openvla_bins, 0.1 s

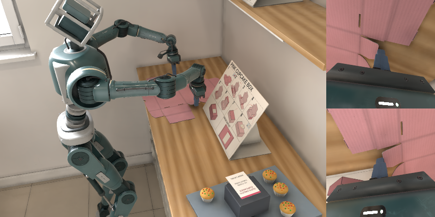R 175 -27 1736, 3 77 64, -27 -61 74, 0. L 71 -218 2037, 11 89 44, -27 -40 88, 0. Base. Camera 984, -7 -83 -55

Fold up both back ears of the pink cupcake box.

130 134 123 131 129 129 1 126 127 136 125 129 128 0 128 128 128
